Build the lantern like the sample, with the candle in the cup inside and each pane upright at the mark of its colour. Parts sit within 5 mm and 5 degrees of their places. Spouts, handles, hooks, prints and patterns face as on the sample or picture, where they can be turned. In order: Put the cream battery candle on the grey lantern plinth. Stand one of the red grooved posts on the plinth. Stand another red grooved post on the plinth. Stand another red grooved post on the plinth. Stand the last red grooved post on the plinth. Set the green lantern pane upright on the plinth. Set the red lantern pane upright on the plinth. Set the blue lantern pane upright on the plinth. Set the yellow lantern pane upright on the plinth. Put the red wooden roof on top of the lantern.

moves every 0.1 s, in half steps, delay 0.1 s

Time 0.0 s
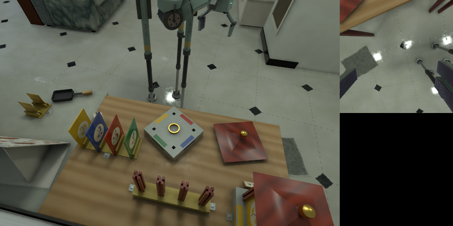C553 R551604439502599490417508555120e584581520

hold
B505501500
B518504500
B533508500
B542511500
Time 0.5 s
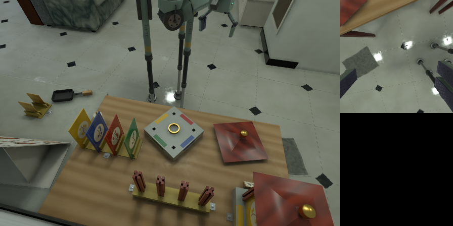C553 R552604435503599489417508555120e585581518

B542511500
B531508500
B515504500
hold
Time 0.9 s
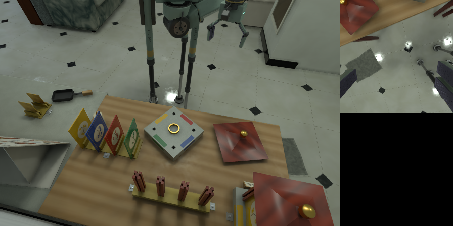C553 R559605419502599490417507555120e591581502

hold
hold
hold
hold
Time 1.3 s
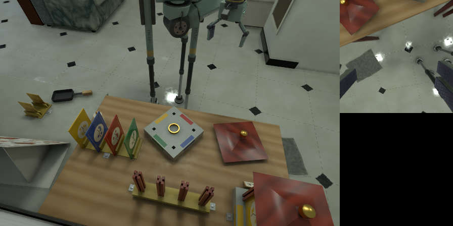C553 R558604420502599490417508555120e591581501

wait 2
R498500496
R494502490
R490502480498498500500e506500476
R486504472498496498500e510504464
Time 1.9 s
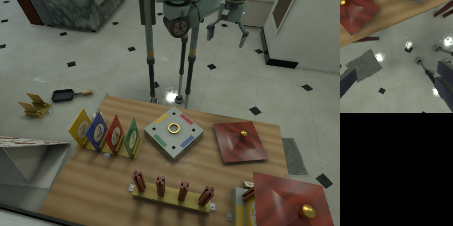C553 R558604419502599490417508555120e592581500

R482506464498496498500e509502454
R473506458498496498500e509500444
R467506450496494498500e507498436
R459508447494494498500e505500428
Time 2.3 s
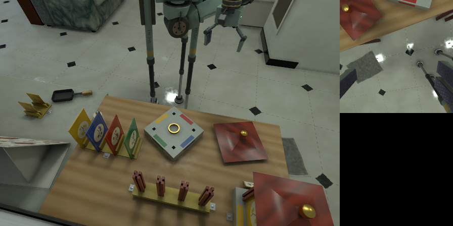C553 R554605412504599488415510552120e594581490

R451508441494494498500e503502418
R441510437492494500500e497502410
R433510435492492500500e491500406
R423510435490492500500e485500400
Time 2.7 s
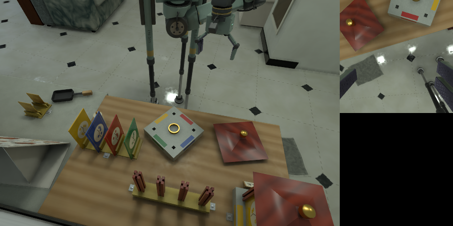C553 R544607399506599485413513548120e594581473

R415512437490494500500e477500396
R403512439488494502500e467500392
R395512443488492502500e459500393
R389510451488494504500e451500397
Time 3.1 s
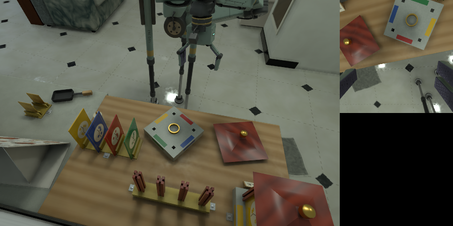C553 R526610385507597478411516542120e590580451

R383512457486494506500e443502399
R378512464486494506500e437502405
R372510474486496508500e429502409
R372510484486496510500e425502417
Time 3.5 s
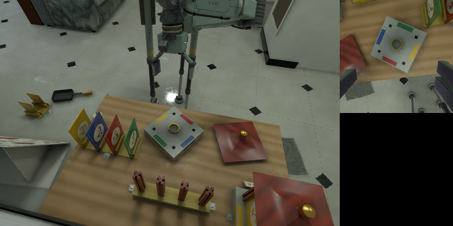C553 R502612375506595470408517535120e578580428

R374508492488496510500e423500425
R374510500488496512500e417500433
R378508508488498512500e419502443
R386508513490500512500e421504449
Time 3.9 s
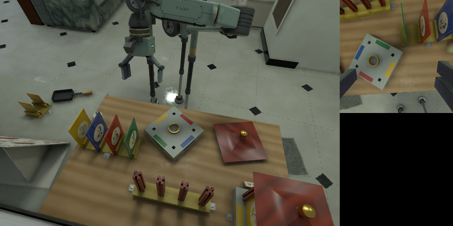C553 R474614372501592462406513531120e560580411

R390506519490500512500e423500457
R400506523492498512500e428502465
R410504525494500512500e434502473
R422504525494500512500e444502479
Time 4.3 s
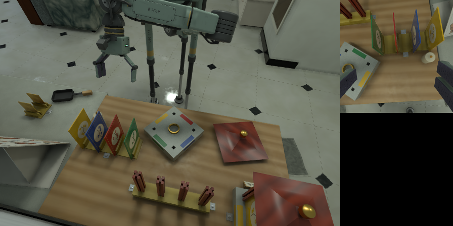C553 R451615376494589455405508529120e543580402

R434504525494500510500e450502483
R446502523496500508500e458502487
R458502519498500508500
R470502514
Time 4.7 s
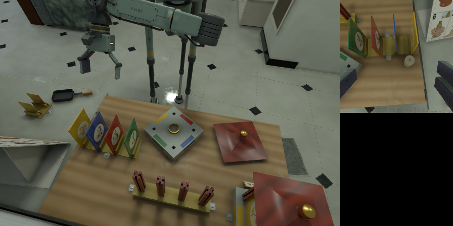C553 R436616381488587452404502528120e532580398

R482502508
R492500504500502502500
hold
hold
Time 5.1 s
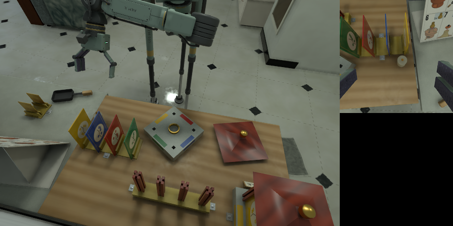C553 R432616383486586451404500529120e528579397

hold
R498514500500500500460
R496532500500500500460
R490556498500502500460
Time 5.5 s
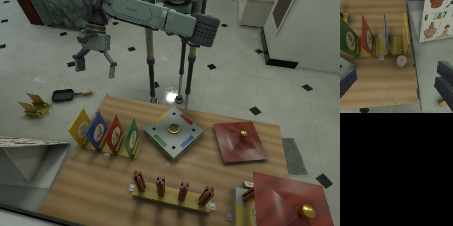C553 R432617383485586451404500529119e529580397

R486572498500504500460
R484584500500504500461
R484586498500504500500e488544484
R486588498500504500500
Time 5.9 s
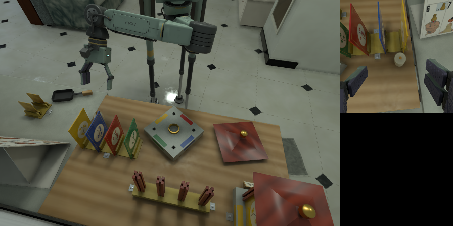C553 R429629382484586452405500530094e527585394

R486580494500504500500
R490558492
R492538492
R496520496
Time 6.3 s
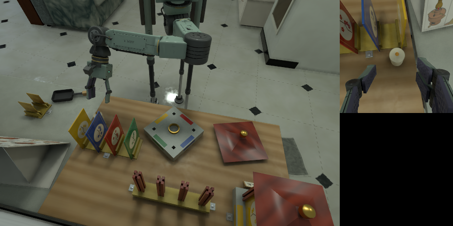C553 R426648381484586452406500533068e525594391

hold
hold
hold
hold
R498512492
